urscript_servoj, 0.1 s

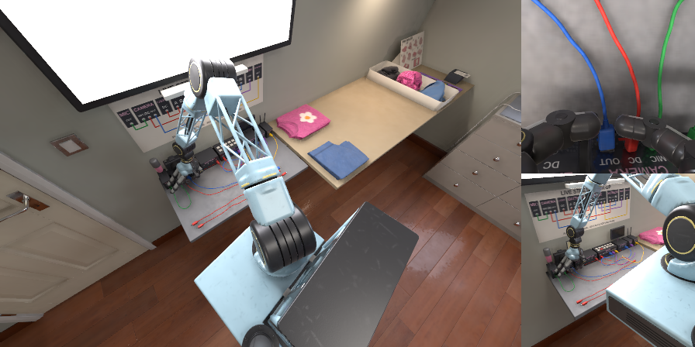R joints 22 61 22 99 -26 23 -71, 740 -21 36, 6 16 -98, 11 98 17, 13, tips 0 -20 157, 30 125 157, 0 17 159, -30 120 161. Torso joints 633. Base. Camera -9 147 995, 41 -42 -81, -72 -69 0
servoj([0.3892, 1.0714, 0.3913, 1.7215, -0.4588, 0.3932, -1.2319])
rq_move(233)
set_thumb([0.000, -0.020, 0.157])
set_index([0.030, 0.125, 0.157])
set_middle([0.000, 0.017, 0.159])
set_ring([-0.030, 0.120, 0.161])
set_torso([0.633])
set_base([0.000, 0.000, 0.0000])

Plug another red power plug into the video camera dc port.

servoj([0.3912, 1.0961, 0.3892, 1.7080, -0.4635, 0.3803, -1.2367])
rq_move(249)
set_thumb([0.000, -0.016, 0.156])
set_index([0.030, 0.122, 0.160])
set_middle([0.000, 0.012, 0.157])
set_ring([-0.030, 0.123, 0.159])
